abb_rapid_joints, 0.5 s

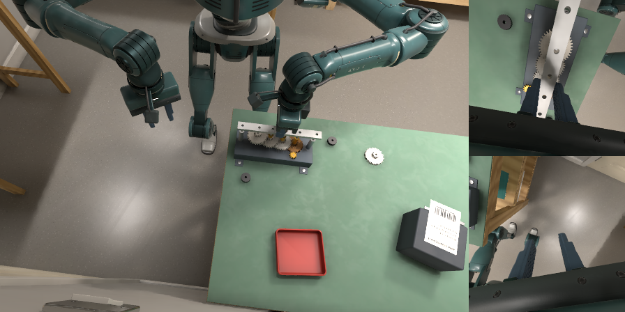R joints 98 41 -86 101 -83 97 -148, 460 -172 162, 1 0 -100, 48 -88 1, 37. L joints 97 37 -92 104 96 -91 -28, 446 132 123, 1 0 -100, -100 8 -1, 21. Torso joints 369. Base. Camera 815 -4 735, -42 3 -91, -4 100 5
T_ROB_R: MoveAbsJ [97.8,41.4,-86.4,101.0,-83.1,97.3,-148.4], vmax, fine, tool0;
T_ROB_R: g_MoveTo 37.0;
T_ROB_L: MoveAbsJ [96.9,37.0,-91.9,103.7,95.6,-90.6,-27.8], vmax, fine, tool0;
T_ROB_L: g_MoveTo 21.3;
Set_torso [368.6];
Set_base [0.0,0.0,0.0];

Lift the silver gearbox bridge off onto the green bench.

T_ROB_L: MoveAbsJ [94.5,27.8,-93.4,80.1,94.1,-89.2,-42.2], vmax, fine, tool0;
T_ROB_L: g_MoveTo 16.0;
Set_base [-0.1,0.0,0.0];
